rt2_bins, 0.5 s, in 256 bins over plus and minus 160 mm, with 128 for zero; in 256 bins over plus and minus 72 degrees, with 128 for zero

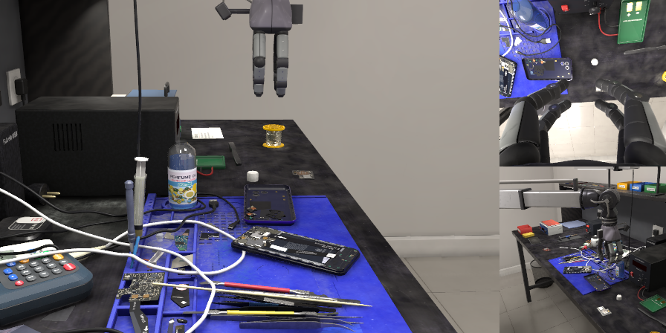R 749 638 961, 0 0 -100, 100 -5 0, 39, tips 18 -28 146, 18 27 146, -18 27 146, -18 -27 146. Camera -198 742 1087, 96 -7 -27, -7 -100 1

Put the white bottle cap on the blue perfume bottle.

0 155 131 128 128 129 117 175 128 128 128 128 128 128 128 128 128 128 128 128
